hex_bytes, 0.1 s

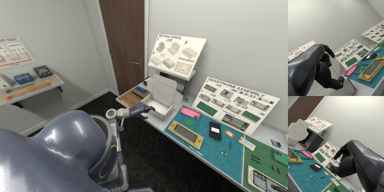R 471 490 40, 2 57 82, 2 -82 57, 9, tips 15 30 125, 16 63 125, 6 44 74, -10 40 66, -21 39 60. L 41 489 402, 80 58 17, -56 82 -12, 42, tips 15 -8 118, 15 -86 119, 7 -44 74, -10 -40 66, -21 -39 60. Base. Head 40 40. Camera 664, 0 64 77, 100 0 0

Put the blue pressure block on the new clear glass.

802804806800800800E9D8008008008008008008008008008008008008008008007F98038018008008008F38008008008008008008008008008008008008008008008318C4819800800
